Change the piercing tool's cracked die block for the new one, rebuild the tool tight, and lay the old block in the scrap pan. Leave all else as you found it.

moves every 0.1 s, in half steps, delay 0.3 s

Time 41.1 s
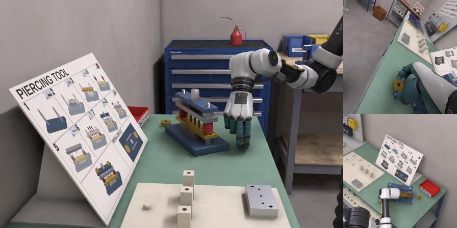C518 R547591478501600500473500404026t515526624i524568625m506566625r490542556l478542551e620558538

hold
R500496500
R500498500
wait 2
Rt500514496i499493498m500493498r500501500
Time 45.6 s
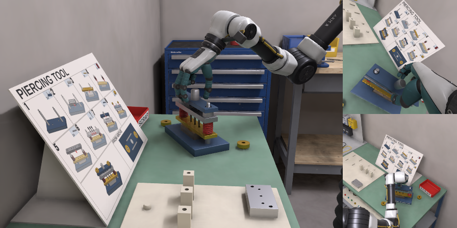C518 R514562493500600500408500460052t515513624i524580625m507581625r490540566l478539559e601548534

Rt500505500i500495500m500495500
hold
R501496499500502500500t500505500i500495500m500495500
Rt500504500i500495500m500495500
Rt500504500i500496500m500495500
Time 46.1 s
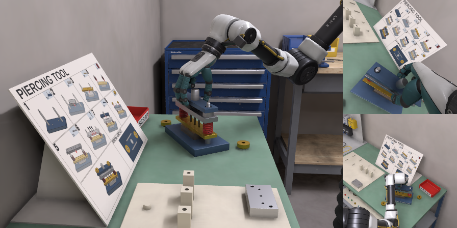C518 R514564493499600500408499460048t515515624i524578625m507578625r490540566l478539559e602549534

Ri500496500m500495500
Rt500504500i500501500m499500500
Rt501513498i499494499m499493498r500500499l501501499
Rt502528492i498486497m499486495r500500497l501501498
Rt504539485i498479494m499480492l501500497
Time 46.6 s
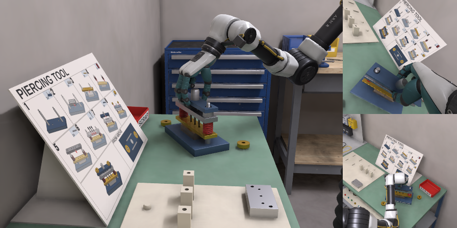C518 R514564493500600500408500461038t515520624i524573625m506573626r490540566l478539559e602549534

Rr500500497l501500497
Rt504538485i498479494m500479492r500500497
Rt504538485l500500498
Rr500500497l500500498
hold
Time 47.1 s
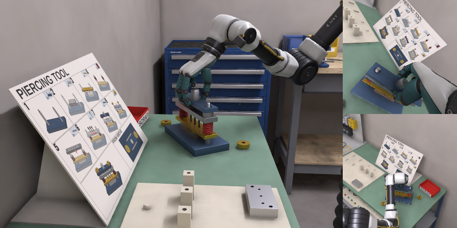C518 R514564493500600500408500461034t515523624i524571625m505572625r490540562l479539556e602549534

Ri498479494r500501497l500501498
R504494499
R504482499
R504468499r500501498l500501498
R501448499
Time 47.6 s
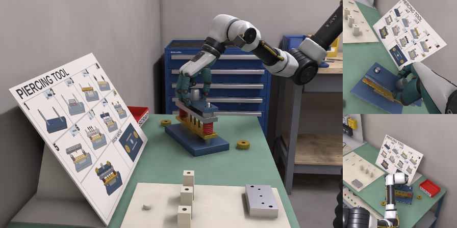C518 R514564493500600500408500461033t515523624i524571625m507571625r490541559l479540553e602549534

R504436499
R503428497r499501499l500501499
R501436496500498500500
R496462487500492500500
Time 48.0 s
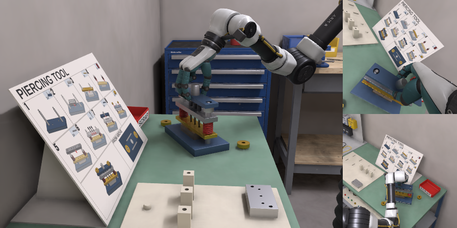C518 R514558493500600500408500461034t516522624i524571625m507571625r490542556l478541551e600548533

R489490474500488500500
R479510453500478500500
R471522436500470500500
R465530425500466500500
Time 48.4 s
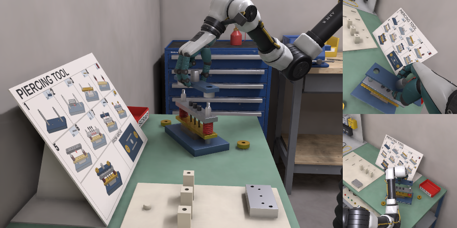C518 R513550491500600500409500458034t515522624i524571625m507571625r489542556l478542551e596544532

R462532422500464500500
R462532422500462500500
R465532425501462501500
R472538438500470503500
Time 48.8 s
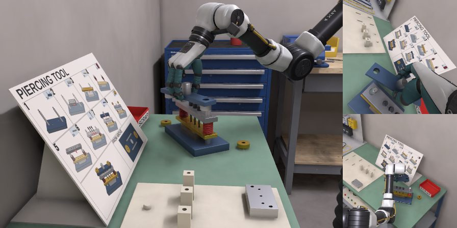C518 R506557478501600500420501440034t516522624i524571625m507571625r489542556l478542551e593542520

R481546455499478501500
R490568476499488501500
R496582490
R503580497
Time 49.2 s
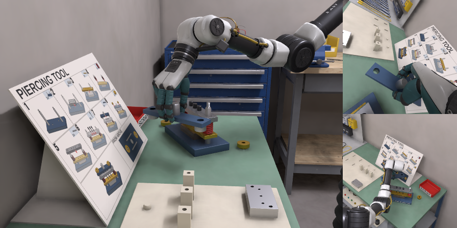C518 R499567463501600501437502422034t516522624i524571625m507571625r489542556l478542551e587533507

R504560499
R503536500
R504518501
R503500500
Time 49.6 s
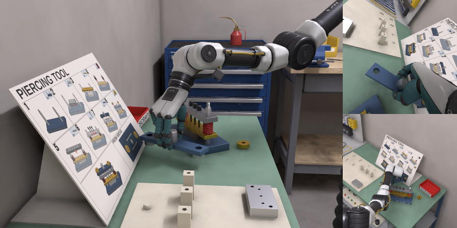C518 R497584461501600501440501420034t515522624i524571625m507571625r489542556l478542551e586531503

hold
hold
R504498501t503531490i498484496m499484495r500501500
Rt501511498i499495499m499495499r500501500
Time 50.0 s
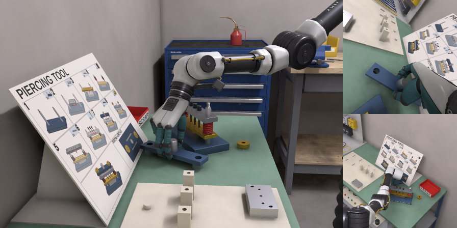C518 R497589461501600501440501420033t515522624i524571625m507571625r489542556l478542551e586530502

Rt500499500i500501500m500501500r500499500
R503494500t500497500i500503500m500503500r500499500
R503472500t500495500i500505500m500505500
R503444503t500490499i500511499m500511499r500499504l501498504
R503420517500502500500i500507500m500507500l500499503
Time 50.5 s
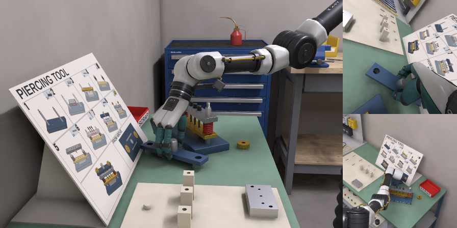C518 R497589461500600500440501420036t515521625i524572626m507572626r490543556l478542550e586530502

R497412534500504500500t500496500i500503500m499503500r500499507l501498506
R488420559500508500500l500499502
R482434579500510500500t500502501r500500504l501498503
R484454578501510499500t500502500l501499503
